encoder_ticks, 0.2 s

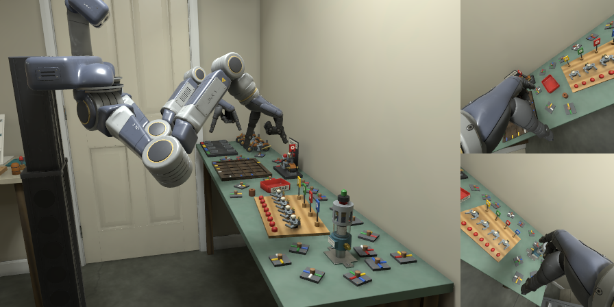R joints 57 74 -51 99 58 -97 24, 520 -307 329, 0 0 -100, 100 0 0, 72, tips 15 -12 123, 16 105 124, 6 44 75, -10 40 66, -21 39 60. L joints -49 67 55 104 -47 -97 -32, 525 151 282, 0 0 -100, -100 0 0, 72, tips 15 12 123, 16 -106 124, 6 -44 75, -10 -40 66, -21 -39 59. Torso joints 613. Base. Camera 140 -1274 566, 26 93 -25, 96 -28 -2
2695,2893,1470,3177,2713,943,2322,72,15,-12,123,16,105,124,6,44,75,-10,40,66,-21,39,60,1496,2806,2677,3232,1510,943,1680,72,15,12,123,16,-106,124,6,-44,75,-10,-40,66,-21,-39,59,613,0,0,2048

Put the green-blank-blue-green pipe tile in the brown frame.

2696,2892,1471,3177,2714,943,2322,72,15,-12,123,16,106,124,6,44,75,-10,40,66,-21,39,60,1495,2805,2677,3233,1510,942,1680,72,15,12,123,16,-106,124,6,-43,76,-10,-40,66,-22,-38,60,613,49,16,2033
